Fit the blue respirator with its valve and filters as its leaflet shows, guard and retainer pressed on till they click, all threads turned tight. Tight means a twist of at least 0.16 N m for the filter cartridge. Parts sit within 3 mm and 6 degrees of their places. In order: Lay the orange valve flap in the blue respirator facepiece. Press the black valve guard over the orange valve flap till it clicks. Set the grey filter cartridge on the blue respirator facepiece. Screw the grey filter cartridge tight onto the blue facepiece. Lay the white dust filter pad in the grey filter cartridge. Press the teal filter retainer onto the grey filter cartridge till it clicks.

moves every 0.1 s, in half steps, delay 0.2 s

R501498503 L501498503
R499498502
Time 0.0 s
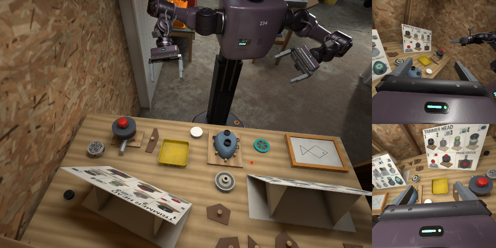C553 R483644413508559419403522506110e463625539 L599633420409517463459469586110e706652500

R495496497499500502500 L501500503
R490494488500500504500
R481490479501502507500
R473488470502504510500
R469486459502504510500
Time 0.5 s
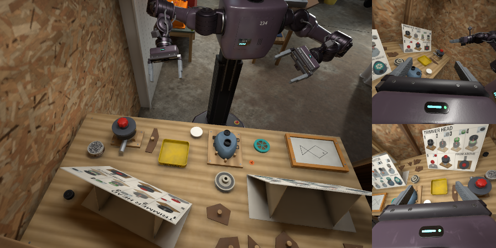C553 R482643412508559419402520506110e462624537 L599633420409517463459469586110e706652499

R467486450503502513500
R467486442503502513500
R470490435503504513500
R476494429503504511500
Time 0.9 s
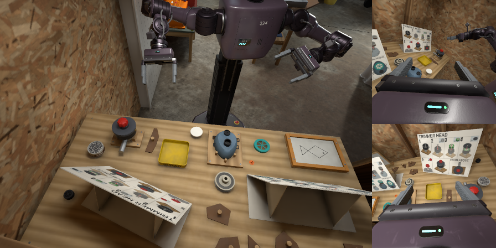C553 R474640401500561421401511508110e455619523 L599633420409517463459469586110e706652499

R481502423506504510500
R487512419507504508500
R496524421508504506500
R500536426509504505500
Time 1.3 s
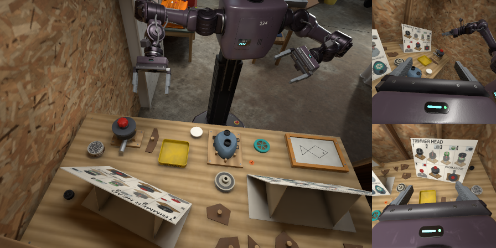C553 R469640384494564423401503511110e451618501 L599633420409518463459469586110e706652500

R506548431510502503500
R513560439513502502500
R518568448515504501500e522540414 Le499502497
R522574457516504499500e525548421
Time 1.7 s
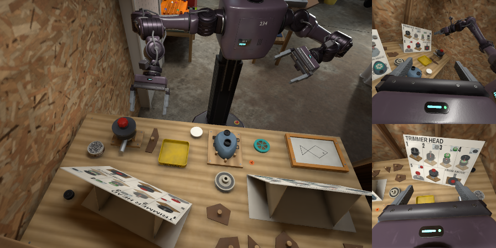C553 R469648369491569428401500513110e451621486 L599633420409518463459469586110e706652500

R523582469517502498500e527548435
R523572478515502497500e528544445
R523566487513502496500e524536458
R520556492511502497500e522530466
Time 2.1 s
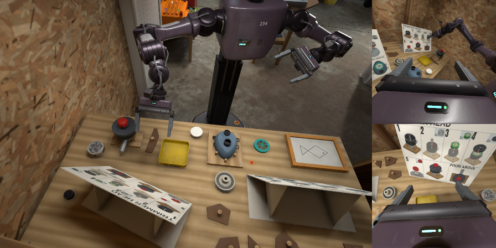C553 R473667358490578439401499515110e458633467 L599633420409518463459469586110e706652500

R515540497509502500500e518526473
R511526501506500501500e514518482
R506512501503500499500
hold
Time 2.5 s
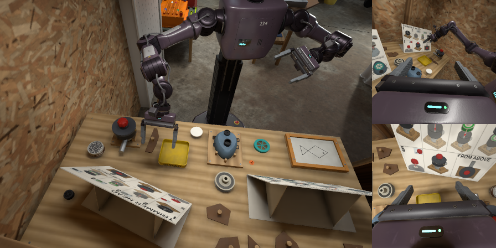C553 R477678356491583445401500516110e461637462 L599633420409518463459469586110e706652500

R503498504
hold
R501498503
hold
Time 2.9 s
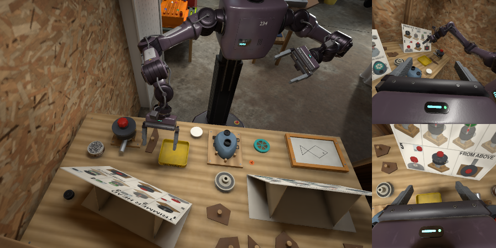C553 R478680356491584446401500516110e461638461 L599633420409518463459469586110e706652500

hold
R502496505
R502494505
hold
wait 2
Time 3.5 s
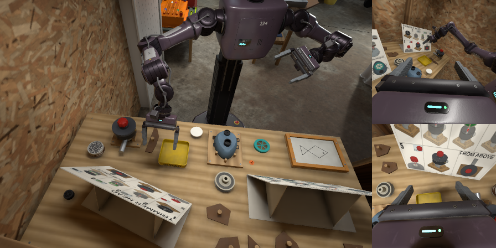C553 R478679356491584446401500516110e461638462 L599633420409518463459469586110e706652500

R501496503 L503496504
R501486503e503490495 L503486504e499488497
R501472503e503474495 L503472504e499474497
R501458503e503464495 L501460503e499464497
R503450504e504458493 L500452504e499458493
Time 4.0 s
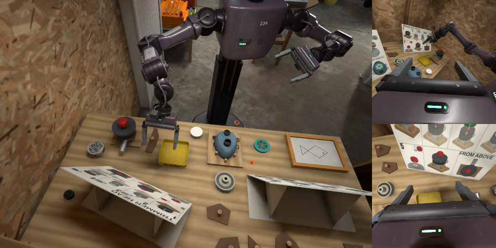C553 R477677356491584446401500516110e461635462 L599630420409518463459469586110e706649500

R503448504e504458493 L503450504e499458493
R501454503e504460493 L503456504e498462495
R501458503e503462495 L503460504e499462497
R501458503e503464495 L501460503e499462497
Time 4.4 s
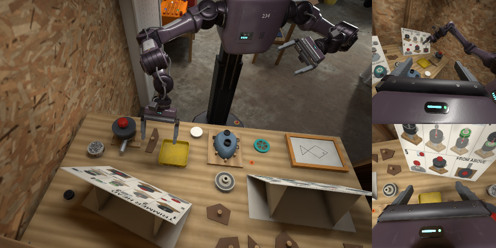C553 R478667356491584446401500516110e461625461 L599620420409518463459469586110e706640499

R501460503e503462495 L501460503e497462496
R501458503e503460495 L503456504e499460497
R501458503e503460495 L503458504e499460497
R503458504e503462495 L503460504e499462497
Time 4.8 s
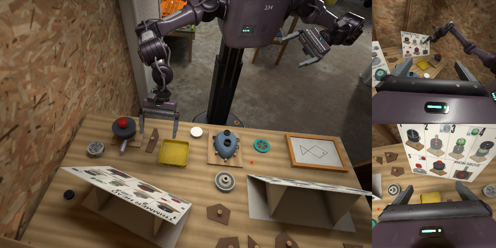C553 R477659356491584446401500516110e461619461 L599612420409518463459469586110e706633499

R503458504e503462495 L503460504e499462497
R501458503e503464495 L503460504e499462497
R501464503e503464495 L503464504e498464499
R501474503e503466499 L501474503e498466504
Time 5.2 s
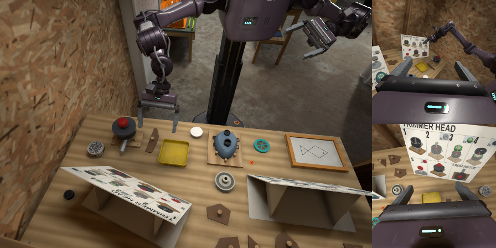C553 R478650356491584446401500516110e461610461 L599603420409518463459469586110e706624499

R501486503 L501488503
hold
L503498504
hold
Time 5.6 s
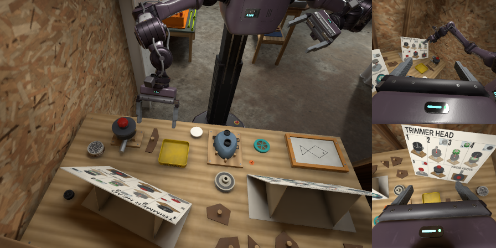C553 R477645356491584446401500516110e461603462 L599598420409517463459469586110e706617500

hold
hold
B501496501
B503488503
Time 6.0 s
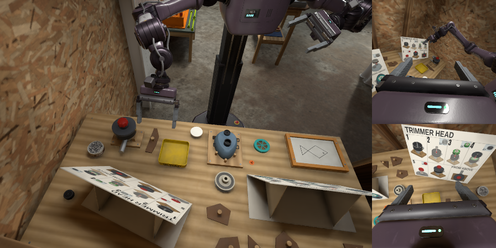C553 R477645356491584446401500516110e461603462 L599598420409518463459469586110e706617500

B506479505
B508469506
B510461508
B512454510
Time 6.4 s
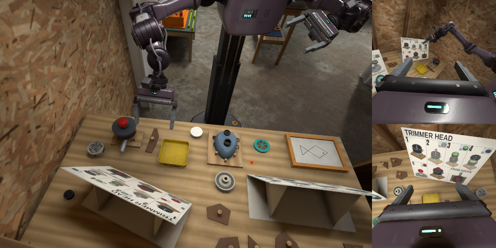C553 R473644352492584446401500515110e454603457 L594598417409517462458469585110e698617498

B514449511
B515445512
B515444513
B515444513
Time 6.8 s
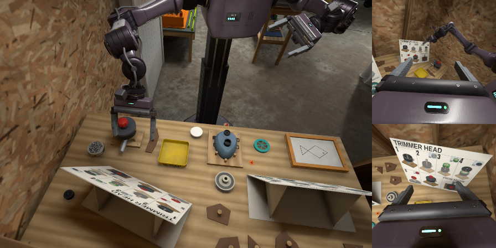C553 R456645339494584446401500511110e435603444 L574598409411518459455469584110e678617494

B514445512
B513448511
B513453511
B511459509
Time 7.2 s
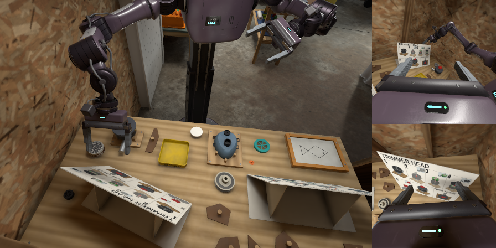C553 R441645327496584446400500508110e419603433 L557598401412518456452469582110e660617490

B509466507
B506475505
B504485504
hold
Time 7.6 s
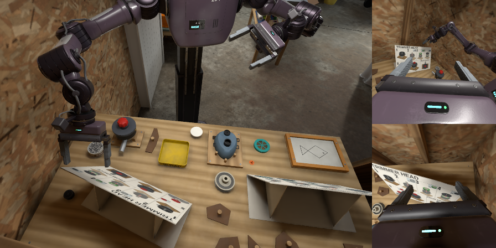C553 R428645316498584446400500505110e401603420 L542598393413518453450469581110e641617485

hold
hold
hold
hold
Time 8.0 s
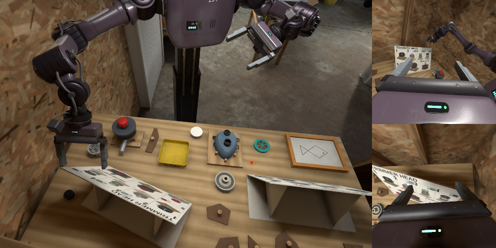C553 R429644316497584446400500505110e400603419 L543598393413517453450469581110e640617485

hold
hold
hold
hold
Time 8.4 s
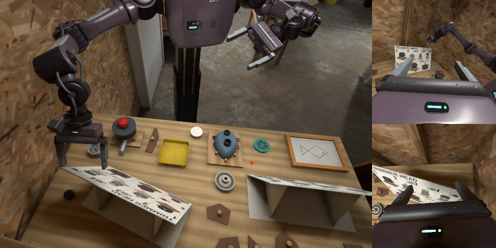C553 R428645316497584446400500505110e401603419 L542598393413518453450469581110e640617484

hold
R492498498 L505508498501498498500
R478498491500500500496 L505522489501498494493
R464496483500498500500 L507536479503496490500
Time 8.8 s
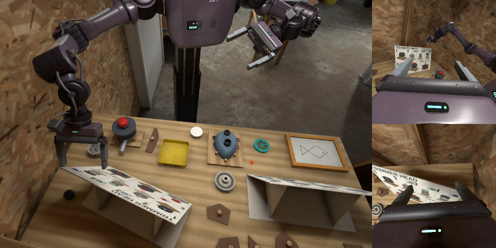C553 R428645315497584446400500505110e400603419 L543598393414518453449469580110e640617484

R450496479500496500491 L511550470504494488483
R430494480 L517568459506492485500
R415494481500496500494 L522580453508492480490
R406494494 L526588450507490477500
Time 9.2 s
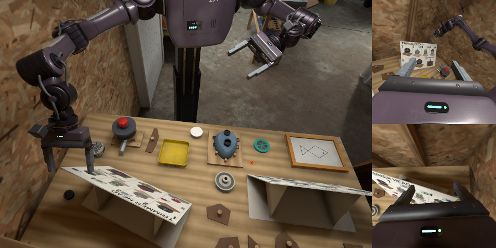C553 R416644311499584446400500503101e400602419 L545610385418527450443472577093e639618480

R407496511497496501494 L528594449507488477490
R412502531497496501500 L531596453510488476500
R419510548500494500493 L535596457512490477490
R434524558500494500500 L538598461512488477500
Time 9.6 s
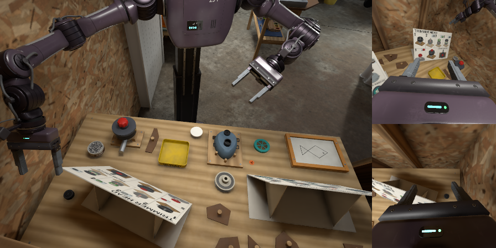C553 R398644310500584445400500500089e399600421 L550628374427542447434477572073e637620475

R450542562499496502493 L541600465513488475489
R464560556499496502500 L544600471515488476500
R476574546500496500493 L546602476515488476490
R490588533 L547604484516488477500
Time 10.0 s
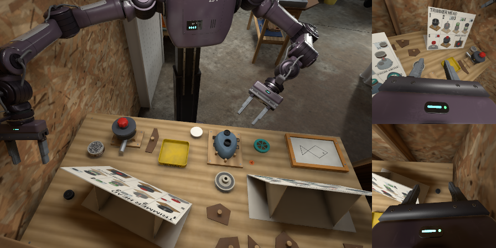C553 R383654324502584446400499496075e390594436 L559653365442562446424484563052e634624467

R495598522498498499495 L548604491515488479492
R498606513 L548602498515488479500
R500606509500500500500 L547602504518486478500
R501604507 L546602510520486479500
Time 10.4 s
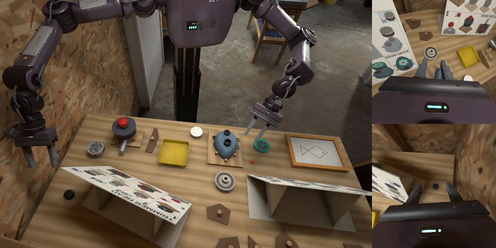C553 R381676328504584445400500494063e389595438 L569676362459576451417490554034e631626464

R500602504 L545600517519488481500
R503600504 L545596521518488482500
R502594505 L543590522518490482500
R502580505 L536578523514492485500
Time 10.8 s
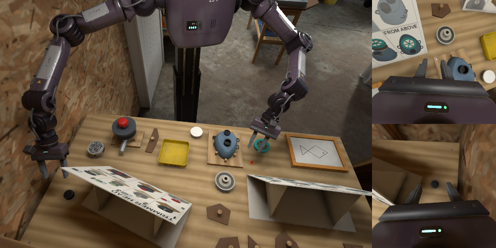C553 R381699329504584446400500494063e393607433 L579699364475588460411495545034e628630461

R503562504 L527560518513492489500
R503542504 L520542515509494491500
R503526504 L512526511505496496500
R503510504 L507512508504498497500
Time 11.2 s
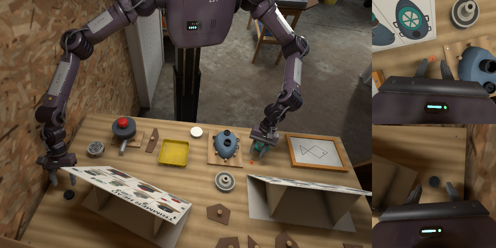C553 R381713329503584446400500494063e398615430 L584713368485593468408499540034e625632459

hold
L501498503
hold
hold
hold
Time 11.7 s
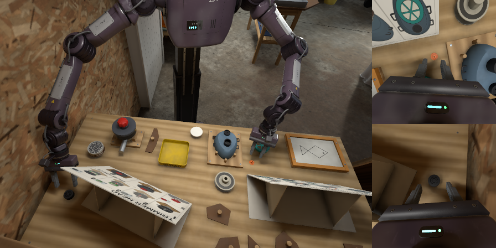C553 R381716329503584446400500494063e400618429 L586715369487594470408500539034e624632458

hold
L503498504
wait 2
L501498503
hold
R503502499 L500504500
R503512490 L497516496
R504524484500500500496 L496530491499500502496
R502534479 L496538487
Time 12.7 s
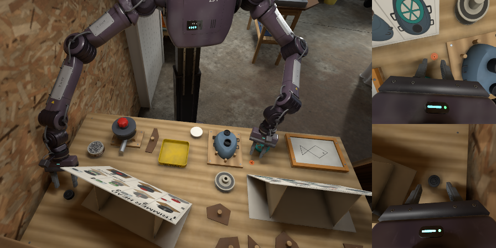C553 R381718328503584446400500494063e402620427 L585717368487594470408500539034e623633457

R506542485500500500491 L497538489500500500492
R506532488e588526429 L497530492
R503508490e578514441 L497518496498500499500
Re541504469 L501506503e489510499
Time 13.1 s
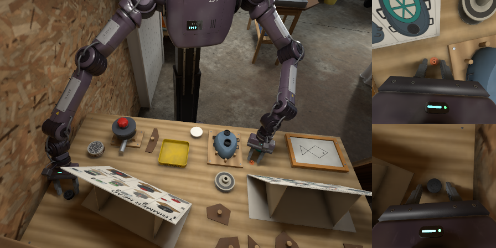C553 R382726324504584446400501494054e412625418 L584724366487594470408500539026e620635455

R499490506 L502500505
hold
R501496507499500502469 L499498502500500500474
hold
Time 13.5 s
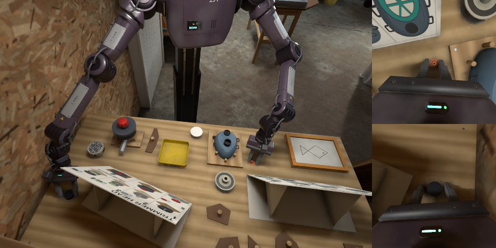C553 R381726322504584446400500494054e421626410 L584726365487594469408500539026e618637455

hold
hold
hold
L503498504
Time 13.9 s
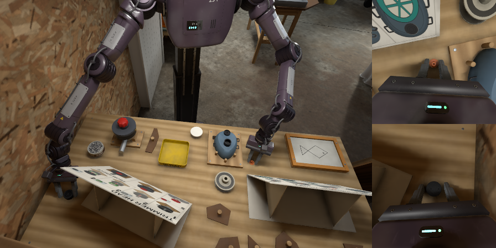C553 R381726322503584445400500494038e421627410 L584726365487594469408500539011e618637455

hold
hold
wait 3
L501492503
L501482503
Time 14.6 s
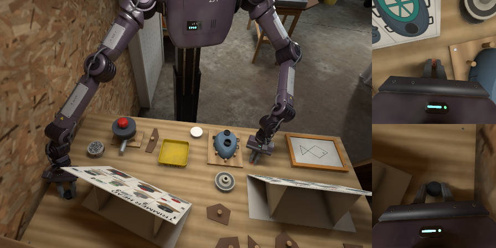C553 R381726322503584445400500494038e421627410 L584726365487594469408500539011e618637455

L497470505
L494458508500498500500
L489446512500496500500
L483434520500494500500
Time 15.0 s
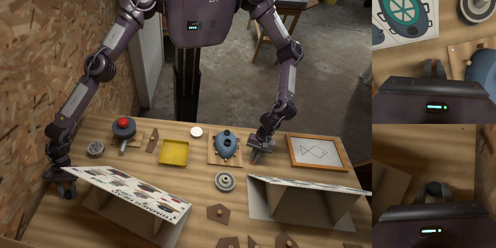C553 R381726322503584445400500494038e421627410 L583721365487594469408500539011e620636455

L474430529500492500500
L466432536500490500500
L457440548502490501500
L453450557502490501500
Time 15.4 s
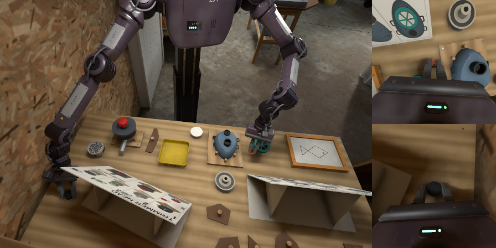C553 R381726322503584445400500494038e421627410 L579707370489594468406501534011e623633458

L449464564500488500500
L448478570500488500500
L449492573502490501500
L454500571502490501500
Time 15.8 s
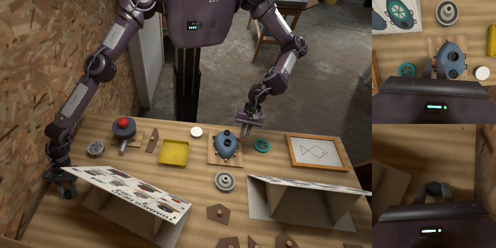C553 R381726322503584445400500494038e421627410 L568697383492594467403500525011e625633461

L463506564500492500500
L472506551500492500500
L481506537
L489504526500498500500
